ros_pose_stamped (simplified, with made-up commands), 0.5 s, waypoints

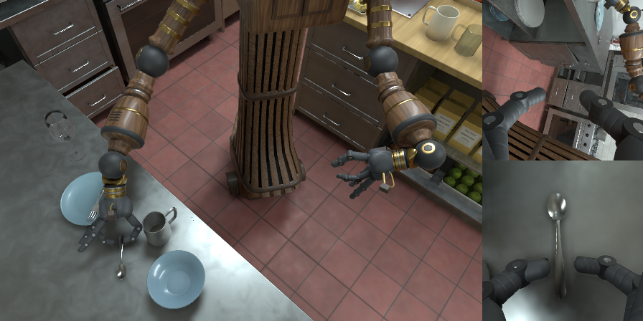R 630 -657 25, 69 -14 -71, -3 -99 16, 22, tips 0 -21 129, 23 98 133, 0 19 130, -23 102 129. L 599 2 154, -29 -84 -47, -27 -40 88, 36, tips 0 28 145, 23 -103 129, 0 -26 146, -23 -102 129. Camera 1099 -412 1041, -55 13 -82, 22 98 1
right_pose: {position: {x: 0.6301, y: -0.6569, z: 0.0246}, orientation: {x: 0.925, y: 0.015, z: 0.372, w: 0.081}}
right_gripper: {position: 0.0217}
right_thumb: {thumb_x: 0.0000, thumb_y: -0.0207, thumb_z: 0.1286}
right_index: {index_x: 0.0230, index_y: 0.0980, index_z: 0.1332}
right_middle: {middle_x: 0.0000, middle_y: 0.0187, middle_z: 0.1303}
right_ring: {ring_x: -0.0230, ring_y: 0.1021, ring_z: 0.1292}
left_pose: {position: {x: 0.5990, y: 0.0025, z: 0.1541}, orientation: {x: 0.835, y: -0.192, z: -0.054, w: 0.513}}
left_gripper: {position: 0.0357}
left_thumb: {thumb_x: 0.0000, thumb_y: 0.0276, thumb_z: 0.1447}
left_index: {index_x: 0.0230, index_y: -0.1028, index_z: 0.1290}
left_middle: {middle_x: 0.0000, middle_y: -0.0258, middle_z: 0.1463}
left_ring: {ring_x: -0.0230, ring_y: -0.1021, ring_z: 0.1294}

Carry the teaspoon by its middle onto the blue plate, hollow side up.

right_pose: {position: {x: 0.6647, y: -0.6559, z: 0.0281}, orientation: {x: 0.949, y: 0.003, z: 0.310, w: 0.054}}
right_gripper: {position: 0.0220}
right_thumb: {thumb_x: 0.0000, thumb_y: -0.0209, thumb_z: 0.1287}
right_index: {index_x: 0.0230, index_y: 0.1022, index_z: 0.1290}
right_middle: {middle_x: 0.0000, middle_y: 0.0193, middle_z: 0.1303}
right_ring: {ring_x: -0.0230, ring_y: 0.1019, ring_z: 0.1298}
left_pose: {position: {x: 0.6000, y: 0.0023, z: 0.1533}, orientation: {x: 0.835, y: -0.192, z: -0.055, w: 0.514}}
left_gripper: {position: 0.0359}
left_thumb: {thumb_x: 0.0000, thumb_y: 0.0278, thumb_z: 0.1447}
left_index: {index_x: 0.0230, index_y: -0.1028, index_z: 0.1292}
left_middle: {middle_x: 0.0000, middle_y: -0.0263, middle_z: 0.1462}
left_ring: {ring_x: -0.0230, ring_y: -0.1016, ring_z: 0.1297}
